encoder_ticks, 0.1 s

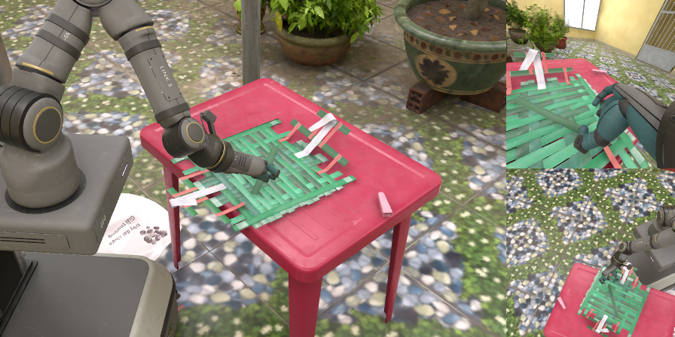R joints 111 -46 122 137 -36 -47 103, 455 134 560, 12 53 -84, 97 -23 0, 27, tips 13 12 91, 14 66 91, 5 37 61. Torso joints 251. Camera 524 -772 1301, -7 78 -62, 100 8 0
3311,1523,3431,3603,1633,1515,3219,27,13,12,91,14,66,91,5,37,61,251

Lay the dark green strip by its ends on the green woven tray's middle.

3296,1647,3325,3635,1480,1549,3236,27,13,12,91,14,67,91,5,37,62,251
